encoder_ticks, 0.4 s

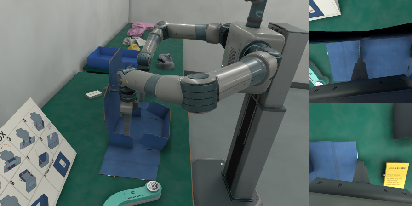R joints 83 36 -106 109 -102 74 -86, 543 -166 12, 0 -1 -100, -31 -95 1, 0. L joints 91 47 -103 102 88 -78 53, 603 282 88, 0 1 -100, -3 -100 -1, 0. Torso joints 688. Base. Camera 548 1133 715, -6 -87 -48, -100 2 8
2997,2457,847,3289,890,2894,1064,0,3080,2582,876,3203,3047,1162,2649,0,688,0,0,2048

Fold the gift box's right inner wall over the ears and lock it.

3016,2477,879,3312,921,2882,1055,0,3071,2578,874,3193,3043,1172,2642,0,687,0,0,2048
